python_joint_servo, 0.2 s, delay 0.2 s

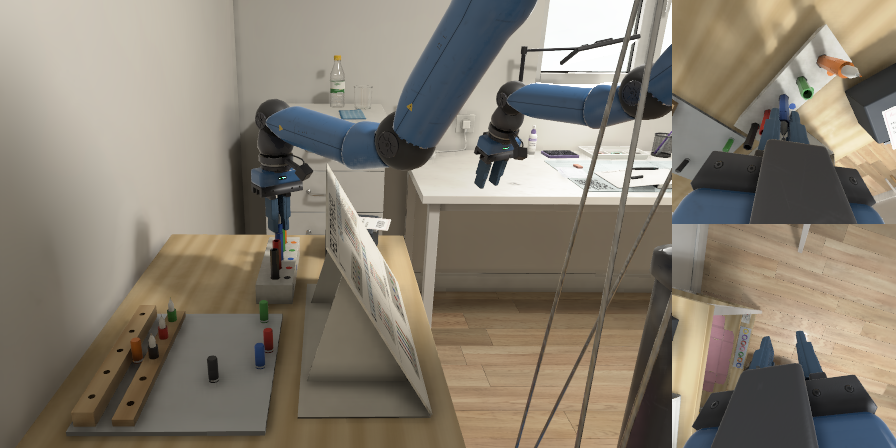R joints -28 40 47 -4 -69 3, 657 81 952, 30 9 -95, 43 -90 5, 34. L joints 47 24 72 0 -96 -14, 423 578 922, 0 0 -100, 54 -84 0, 15. Torso joints 804. Base. Camera -696 461 1345, 94 0 -35, 0 -100 1
right.servo_j([-0.496, 0.705, 0.820, -0.065, -1.208, 0.053])
right.gripper.move(0.034)
left.servo_j([0.814, 0.413, 1.257, 0.003, -1.674, -0.238])
left.gripper.move(0.015)
torso.move(0.804)
base.move(0.000, 0.000, 0.000)

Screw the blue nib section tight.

right.servo_j([-0.496, 0.706, 0.819, -0.065, -1.208, 0.053])
left.servo_j([0.813, 0.415, 1.252, 0.002, -1.672, -0.557])
left.gripper.move(0.007)
